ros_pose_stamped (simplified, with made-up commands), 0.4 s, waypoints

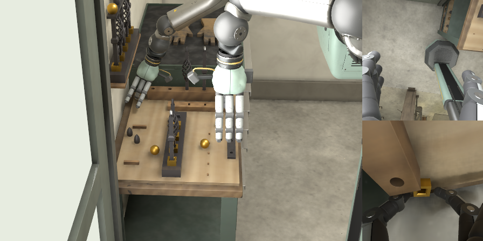R 707 -454 899, 36 -6 -93, 21 98 2, 38, tips 0 -29 145, 23 102 129, 0 26 147, -23 100 131. L 409 337 1269, 0 0 -100, 0 -100 0, 126, tips 0 76 145, 23 -74 147, 0 -74 147, -23 -74 147. Base. Camera 479 1578 2025, 3 -85 -52, -100 -3 -1
right_pose: {position: {x: 0.7071, y: -0.4542, z: 0.8990}, orientation: {x: 0.104, y: 0.977, z: -0.009, w: 0.183}}
right_gripper: {position: 0.0377}
right_thumb: {thumb_x: 0.0000, thumb_y: -0.0291, thumb_z: 0.1449}
right_index: {index_x: 0.0230, index_y: 0.1023, index_z: 0.1293}
right_middle: {middle_x: 0.0000, middle_y: 0.0264, middle_z: 0.1468}
right_ring: {ring_x: -0.0230, ring_y: 0.1002, ring_z: 0.1314}
left_pose: {position: {x: 0.4086, y: 0.3374, z: 1.2685}, orientation: {x: -1.000, y: 0.000, z: 0.001, w: 0.001}}
left_gripper: {position: 0.1261}
left_thumb: {thumb_x: 0.0000, thumb_y: 0.0757, thumb_z: 0.1449}
left_index: {index_x: 0.0230, index_y: -0.0741, index_z: 0.1465}
left_middle: {middle_x: 0.0000, middle_y: -0.0741, middle_z: 0.1465}
left_ring: {ring_x: -0.0230, ring_y: -0.0741, ring_z: 0.1465}
base: {forward: 0.0000, left: 0.0000, turn_left: 0.000}

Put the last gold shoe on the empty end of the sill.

right_pose: {position: {x: 0.7066, y: -0.4546, z: 0.8906}, orientation: {x: 0.105, y: 0.977, z: -0.008, w: 0.184}}
right_gripper: {position: 0.0227}
right_thumb: {thumb_x: 0.0000, thumb_y: -0.0212, thumb_z: 0.1449}
right_index: {index_x: 0.0230, index_y: 0.1025, index_z: 0.1292}
right_middle: {middle_x: 0.0000, middle_y: 0.0183, middle_z: 0.1468}
right_ring: {ring_x: -0.0230, ring_y: 0.1028, ring_z: 0.1289}
left_pose: {position: {x: 0.4085, y: 0.3378, z: 1.2684}, orientation: {x: -1.000, y: 0.000, z: 0.001, w: 0.001}}
